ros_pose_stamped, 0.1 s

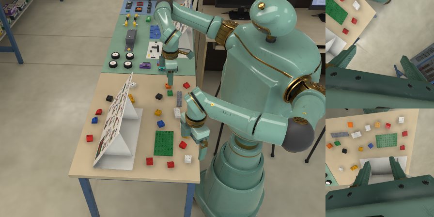R 358 -203 385, 0 0 -100, 37 93 0, 47. L 451 150 375, 0 0 -100, 0 100 0, 110. Base. Camera 851 700 1213, -32 -64 -70, -89 45 0
right_pose: {position: {x: 0.3577, y: -0.2027, z: 0.3854}, orientation: {x: -0.190, y: -0.982, z: -0.001, w: 0.001}}
right_gripper: {position: 0.0467}
left_pose: {position: {x: 0.4513, y: 0.1496, z: 0.3747}, orientation: {x: 0.000, y: 1.000, z: 0.001, w: 0.002}}
left_gripper: {position: 0.1100}
base: {forward: 0.0000, left: 0.0000, turn_left: 0.000}

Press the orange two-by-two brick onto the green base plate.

right_pose: {position: {x: 0.3379, y: -0.2401, z: 0.3533}, orientation: {x: -0.336, y: -0.942, z: 0.000, w: -0.001}}
left_pose: {position: {x: 0.4511, y: 0.1491, z: 0.3749}, orientation: {x: 0.000, y: 1.000, z: 0.002, w: 0.002}}
base: {forward: 0.0000, left: -0.0002, turn_left: 0.000}
